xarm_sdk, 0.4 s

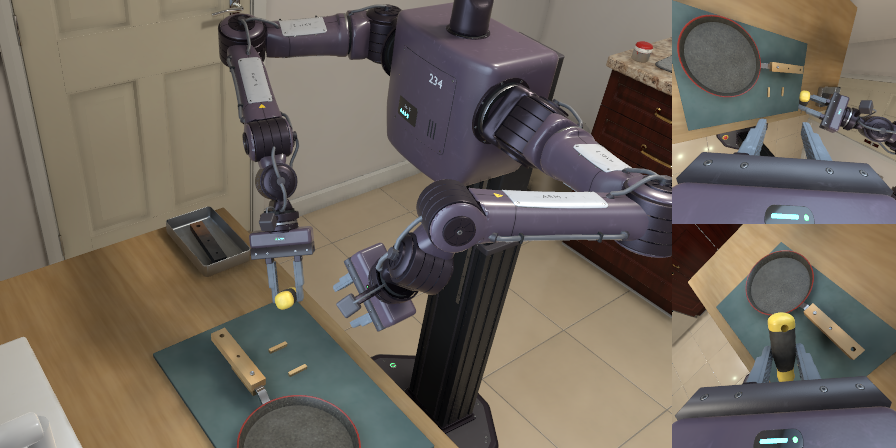R 463 101 171, 13 52 -84, 84 -51 -19, 33. L 459 291 311, 6 -59 -80, 8 -80 60, 50. Base. Camera 925 927 1042, -45 -67 -60, -86 51 7
right.set_servo_cartesian([462.9, 100.8, 171.2, -167.5, -30.4, 52.5])
right.set_gripper_position(255)
left.set_servo_cartesian([459.5, 291.3, 310.8, 143.5, -0.1, 5.8])
left.set_gripper_position(384)
base.move(0.0, 0.0, 0.0)

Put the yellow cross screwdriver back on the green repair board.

right.set_servo_cartesian([449.3, 85.1, 153.0, -170.3, -14.4, 27.3])
right.set_gripper_position(0)
left.set_servo_cartesian([459.9, 293.0, 311.6, 143.7, 0.1, 5.7])
